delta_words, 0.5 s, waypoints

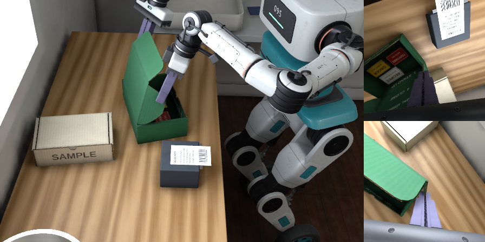R -113 844 1309, -33 93 -16, -69 -12 72, 2. L -34 844 1055, -36 93 -5, -15 -11 -98, 2. Base. Camera 1024, 2 66 75, 100 -3 0

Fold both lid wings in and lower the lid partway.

R right 28 down 17 near 19 tipnear 14 cw 33 tipleft 6 close 2 L right 13 down 18 away 30 tipaway 8 ccw 32 tipleft 13 close 2 B500500500
